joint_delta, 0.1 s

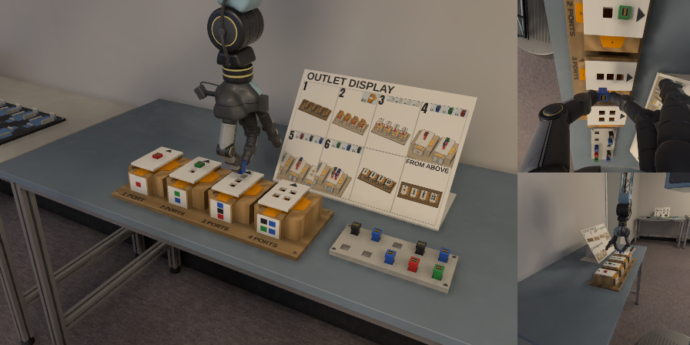R joints 29 63 11 121 51 -10 -89, 526 -153 145, 5 1 -100, 97 22 5, 15, tips 0 -21 175, 30 101 174, 0 17 178, -30 107 171. Torso joints 851. Camera -120 -791 577, 66 60 -46, 68 -74 1

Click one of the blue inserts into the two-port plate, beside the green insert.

R490509554536503439535486t500509497i500500500m500486495r500500500
